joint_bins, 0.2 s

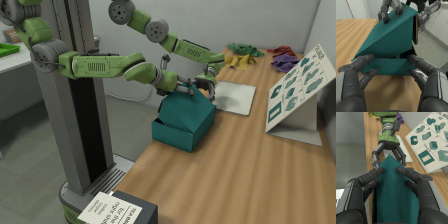R joints -10 -45 64 78 74 -81 25, 434 46 941, 31 78 -54, 93 -15 33, 25, tips 18 -24 146, 18 17 145, -18 39 147, -18 -41 147. L joints 22 -9 61 19 104 -126 18, 459 121 867, 0 -91 -42, -100 0 -1, 76, tips 19 45 146, 18 -47 147, -18 -39 146, -18 49 147. Torso joints 755. Base. Camera 757 -690 1317, -40 76 -51, 88 48 2

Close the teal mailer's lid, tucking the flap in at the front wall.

128 130 125 131 128 127 129 84 128 123 129 128 139 130 128 124 128 128 133 128 128 128 128 128 128 128 128 116 128 129 128 128 127 129 128 125 128 128 128 128 128 128 128 128
